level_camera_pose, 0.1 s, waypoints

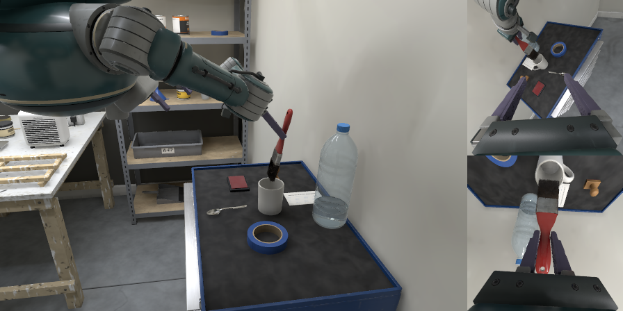R 137 337 872, 63 77 6, -9 0 100, 22. L -163 250 921, 68 68 -27, -62 34 -70, 80. Camera 600, 0 42 91, 100 -1 0
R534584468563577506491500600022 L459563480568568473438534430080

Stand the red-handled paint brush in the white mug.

R534589468563577506491499600001 L459562480
